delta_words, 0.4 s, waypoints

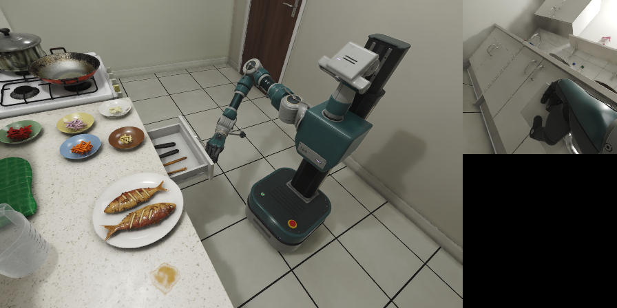R 11 762 673, -20 73 -65, -14 -68 -72, 16, tips 17 25 106, 17 68 107, 6 44 74, -10 40 66, -21 39 58. Camera 783, 9 71 70, 99 -12 0

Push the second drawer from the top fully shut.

R left 80 down 2 near 48 tipaway 0t500500500i500500500m500500500r500500500l500501502
